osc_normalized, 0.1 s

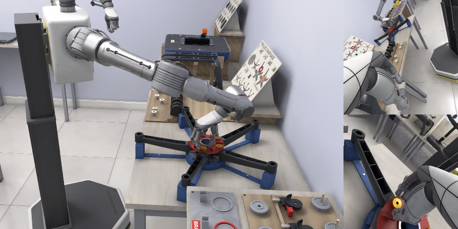R 480 -498 882, 0 0 -100, -97 23 0, 29, tips 15 28 134, 26 73 135, 6 73 135, -11 44 71. L 365 579 1093, 0 0 -100, -17 99 0, 4, tips 17 -36 122, 19 -66 124, 7 -47 80, -11 -43 71. Base. Camera -117 -1516 1620, 36 81 -46, 92 -38 4

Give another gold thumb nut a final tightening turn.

[-0.002, -0.001, -0.009, 0.004, -0.001, 0.004, 0.44, 0.000, 0.000, 0.000, 0.000, 0.000, 0.000, 0.000, 0.000, 0.000, 0.000, 0.000, 0.000, 0.002, 0.000, -0.001, 0.000, 0.000, 0.000, 0.93, 0.000, 0.000, 0.000, 0.000, 0.000, 0.000, 0.000, 0.000, 0.000, 0.000, 0.000, 0.000, 0.000, 0.000, 0.000]
